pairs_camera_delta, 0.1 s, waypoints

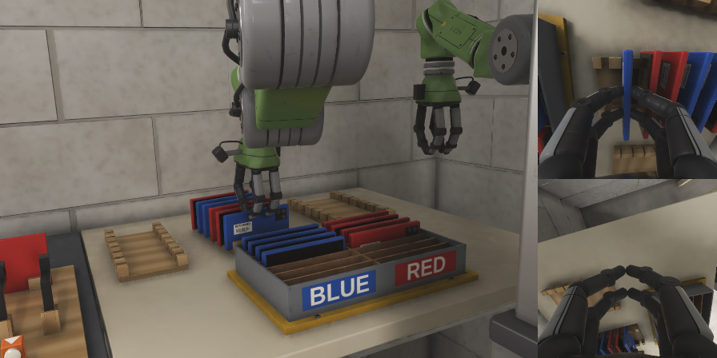R 353 -64 985, 4 98 19, 21 18 -96, 0, tips 18 -10 144, 18 6 145, -18 7 144, -18 -8 144. L -24 61 920, -1 96 29, -51 -25 82, 5, tips 19 10 146, 18 -11 146, -18 -11 146, -18 10 146. Base. Camera 317, -4 -98 -20

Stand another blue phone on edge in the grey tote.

R: position x=+0 y=+0 z=+1 rotation rx=-0.2 ry=-0.3 rz=-0.5 thumb thumb_x=+0 thumb_y=+9 thumb_z=-4 index index_x=+0 index_y=-12 index_z=-7 middle middle_x=+0 middle_y=-12 middle_z=-6 ring ring_x=+0 ring_y=+12 ring_z=-6 | L: position x=+0 y=-10 z=-2 rotation rx=+0.1 ry=+0.0 rz=+0.0 grip=-5 thumb thumb_x=+0 thumb_y=-20 thumb_z=-11 index index_x=+0 index_y=+30 index_z=-18 middle middle_x=+0 middle_y=+32 middle_z=-19 ring ring_x=+0 ring_y=-31 ring_z=-19 | base forward=+0 left=+0 turn_left=+0.0
